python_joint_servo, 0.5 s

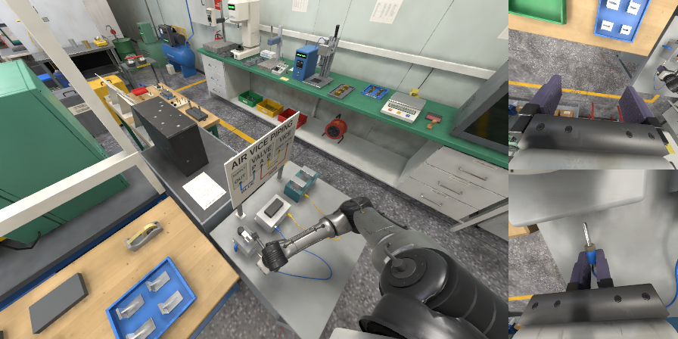R joints 16 48 -69 117 23 -74 69, 290 -212 904, 15 0 -99, 0 -100 0, 13. L joints 100 68 -77 121 105 -107 56, 404 331 1397, 0 0 -100, 0 -100 0, 94. Torso joints 572. Base. Camera 213 -56 1717, 44 -47 -77, -73 -69 0
right.servo_j([0.276, 0.835, -1.210, 2.046, 0.400, -1.297, 1.201])
right.gripper.move(0.013)
left.servo_j([1.746, 1.184, -1.340, 2.112, 1.839, -1.869, 0.976])
left.gripper.move(0.094)
torso.move(0.572)
base.move(0.000, 0.000, 0.000)

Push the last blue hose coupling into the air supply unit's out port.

right.servo_j([0.307, 0.826, -1.195, 2.007, 0.439, -1.287, 1.165])
right.gripper.move(0.000)
